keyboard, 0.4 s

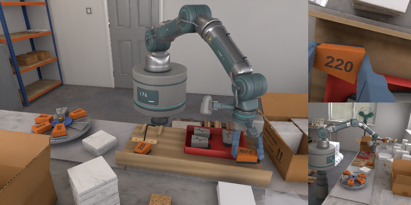R 285 480 606, 0 100 -1, -96 0 27, 66. Base. Camera 1353, 0 42 91, 100 1 0

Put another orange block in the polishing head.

> a8 r19 w2 x10
